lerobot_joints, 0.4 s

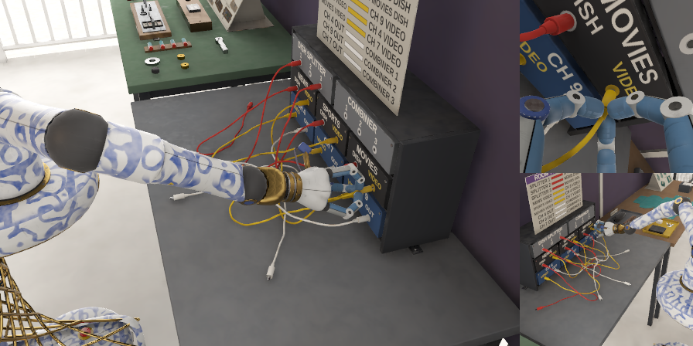R joints 61 74 52 89 -29 -24 27, 754 -240 953, 96 -1 -28, 13 -87 48, 6, tips 0 -11 133, 9 5 133, -10 6 133. Torso joints 572. Base. Camera 316 -970 1628, 23 76 -60, 96 -30 -1
{"j1.pos": 61.2, "j2.pos": 74.0, "j3.pos": 51.9, "j4.pos": 88.8, "j5.pos": -29.3, "j6.pos": -24.3, "j7.pos": 27.3, "grip.pos": 4, "thumb_x.pos": 0.0, "thumb_y.pos": -11.5, "thumb_z.pos": 133.2, "index_x.pos": 8.6, "index_y.pos": 5.1, "index_z.pos": 133.5, "middle_x.pos": -10.1, "middle_y.pos": 5.7, "middle_z.pos": 133.2, "t1.pos": 571.5, "forward.pos": 0.0, "left.pos": 0.0, "turn_left.pos": 0.0}

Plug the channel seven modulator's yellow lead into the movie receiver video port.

{"j1.pos": 60.6, "j2.pos": 74.1, "j3.pos": 51.9, "j4.pos": 87.9, "j5.pos": -29.1, "j6.pos": -23.8, "j7.pos": 27.4, "grip.pos": 0, "thumb_x.pos": 0.0, "thumb_y.pos": -4.9, "thumb_z.pos": 129.9, "index_x.pos": 1.6, "index_y.pos": 1.2, "index_z.pos": 128.3, "middle_x.pos": -1.4, "middle_y.pos": 0.3, "middle_z.pos": 127.8, "t1.pos": 571.5, "forward.pos": 0.1, "left.pos": 0.0, "turn_left.pos": 0.0}
